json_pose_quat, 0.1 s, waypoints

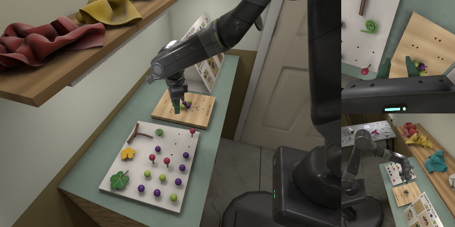R 570 -117 89, 0 0 -100, 51 -86 0, 36. Base. Camera 356 394 583, 31 -66 -69, -93 -37 -6
{"arm": {"position": [0.570, -0.117, 0.089], "rotation": [0.000, -0.964, -0.267, -0.001], "gripper": 0.036}, "base": [0.000, 0.000, 0.000]}

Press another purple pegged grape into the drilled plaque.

{"arm": {"position": [0.575, -0.061, 0.089], "rotation": [0.002, -0.999, -0.041, -0.001]}, "base": [0.001, 0.000, 0.000]}
